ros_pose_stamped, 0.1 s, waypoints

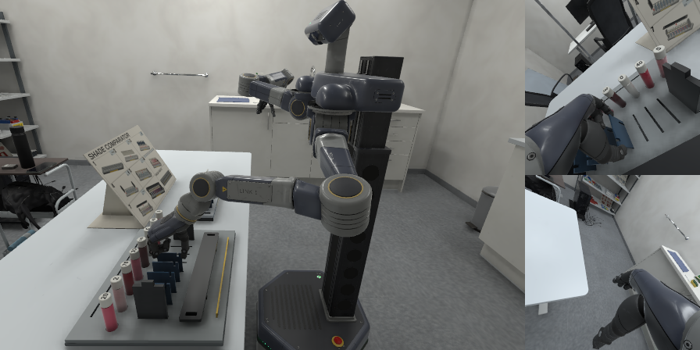R 222 -671 266, 0 0 -100, 77 -64 0, 96, tips 15 -12 123, 21 106 124, 4 106 125, -13 107 122, -28 104 102. L 502 363 74, 0 0 -100, -100 -1 0, 39, tips 15 -10 124, 16 -83 125, 6 -44 71, -10 -40 63, -21 -39 57. Base. Camera 288 955 550, -3 -92 -38, -100 2 4
right_pose: {position: {x: 0.2221, y: -0.6708, z: 0.2656}, orientation: {x: 0.907, y: 0.422, z: 0.001, w: 0.001}}
right_gripper: {position: 0.0960}
right_thumb: {thumb_x: 0.0150, thumb_y: -0.0120, thumb_z: 0.1231}
right_index: {index_x: 0.0211, index_y: 0.1056, index_z: 0.1242}
right_middle: {middle_x: 0.0040, middle_y: 0.1063, middle_z: 0.1253}
right_ring: {ring_x: -0.0125, ring_y: 0.1067, ring_z: 0.1216}
right_little: {little_x: -0.0281, little_y: 0.1044, little_z: 0.1022}
left_pose: {position: {x: 0.5016, y: 0.3629, z: 0.0740}, orientation: {x: 0.709, y: -0.705, z: 0.002, w: 0.002}}
left_gripper: {position: 0.0386}
left_thumb: {thumb_x: 0.0151, thumb_y: -0.0099, thumb_z: 0.1244}
left_index: {index_x: 0.0158, index_y: -0.0834, index_z: 0.1253}
left_middle: {middle_x: 0.0063, middle_y: -0.0437, middle_z: 0.0708}
left_ring: {ring_x: -0.0099, ring_y: -0.0401, ring_z: 0.0628}
left_little: {little_x: -0.0207, little_y: -0.0390, little_z: 0.0566}
base: {forward: 0.0000, left: 0.0000, turn_left: 0.000}

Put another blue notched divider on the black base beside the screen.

right_pose: {position: {x: 0.2219, y: -0.6711, z: 0.2649}, orientation: {x: 0.907, y: 0.422, z: 0.001, w: 0.000}}
right_thumb: {thumb_x: 0.0149, thumb_y: -0.0120, thumb_z: 0.1231}
left_pose: {position: {x: 0.5016, y: 0.3627, z: 0.0789}, orientation: {x: 0.709, y: -0.705, z: -0.001, w: -0.002}}
left_gripper: {position: 0.0241}
left_thumb: {thumb_x: 0.0162, thumb_y: -0.0297, thumb_z: 0.1224}
left_index: {index_x: 0.0172, index_y: -0.0635, index_z: 0.1233}
left_middle: {middle_x: 0.0063, middle_y: -0.0436, middle_z: 0.0686}
left_ring: {ring_x: -0.0100, ring_y: -0.0402, ring_z: 0.0614}
left_little: {little_x: -0.0202, little_y: -0.0400, little_z: 0.0543}
base: {forward: 0.0008, left: -0.0006, turn_left: 0.000}
